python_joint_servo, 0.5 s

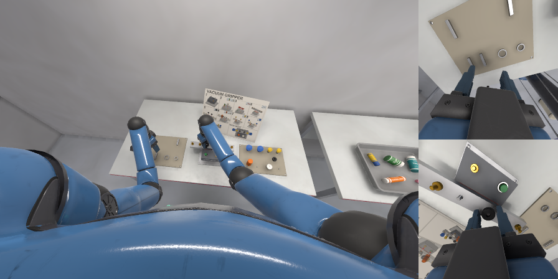R joints -32 29 66 0 -95 170, 526 67 115, 0 0 -100, -67 74 0, 38. L joints 24 10 99 0 -109 -54, 457 383 143, 0 0 -100, -50 -87 0, 59. Torso joints 834. Base. Head 6 59. Camera 97 7 894, 51 5 -86, 10 -99 0
right.servo_j([-0.566, 0.508, 1.147, -0.002, -1.658, 2.972])
right.gripper.move(0.038)
left.servo_j([0.417, 0.176, 1.727, -0.002, -1.901, -0.939])
left.gripper.move(0.059)
torso.move(0.834)
base.move(0.000, 0.000, 0.000)
head.move(0.103, 1.033)

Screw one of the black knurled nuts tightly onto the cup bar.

right.servo_j([-0.566, 0.509, 1.146, -0.003, -1.659, 2.693])
right.gripper.move(0.036)
